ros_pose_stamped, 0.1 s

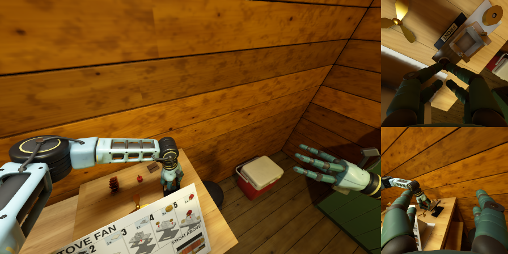R 438 -328 370, 60 80 -7, 73 -58 -37, 112, tips 19 -66 131, 19 66 131, -19 66 131, -19 -66 131. L 453 106 137, -1 0 -100, 84 -54 -1, 5, tips 19 11 131, 19 -11 131, -19 -11 131, -19 11 131. Base. Camera 139 4 712, 78 5 -62, 7 -100 0
right_pose: {position: {x: 0.4381, y: -0.3284, z: 0.3698}, orientation: {x: -0.704, y: -0.200, z: -0.541, w: 0.415}}
right_gripper: {position: 0.1117}
right_thumb: {thumb_x: 0.0186, thumb_y: -0.0658, thumb_z: 0.1312}
right_index: {index_x: 0.0186, index_y: 0.0657, index_z: 0.1312}
right_middle: {middle_x: -0.0186, middle_y: 0.0657, middle_z: 0.1312}
right_ring: {ring_x: -0.0186, ring_y: -0.0657, ring_z: 0.1312}
left_pose: {position: {x: 0.4533, y: 0.1055, z: 0.1367}, orientation: {x: -0.876, y: -0.482, z: 0.003, w: 0.001}}
left_gripper: {position: 0.0055}
left_thumb: {thumb_x: 0.0186, thumb_y: 0.0106, thumb_z: 0.1310}
left_index: {index_x: 0.0186, index_y: -0.0111, index_z: 0.1313}
left_middle: {middle_x: -0.0186, middle_y: -0.0109, middle_z: 0.1311}
left_ring: {ring_x: -0.0186, ring_y: 0.0109, ring_z: 0.1312}
base: {forward: 0.0000, left: 0.0000, turn_left: 0.000}

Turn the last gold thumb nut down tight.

right_pose: {position: {x: 0.4378, y: -0.3284, z: 0.3697}, orientation: {x: -0.703, y: -0.200, z: -0.541, w: 0.415}}
left_pose: {position: {x: 0.4605, y: 0.1030, z: 0.1282}, orientation: {x: -0.751, y: -0.660, z: -0.001, w: 0.000}}
left_gripper: {position: 0.0056}
left_thumb: {thumb_x: 0.0186, thumb_y: 0.0109, thumb_z: 0.1318}
left_index: {index_x: 0.0186, index_y: -0.0108, index_z: 0.1312}
left_middle: {middle_x: -0.0186, middle_y: -0.0112, middle_z: 0.1307}
left_ring: {ring_x: -0.0186, ring_y: 0.0111, ring_z: 0.1308}
base: {forward: 0.0000, left: 0.0001, turn_left: 0.000}
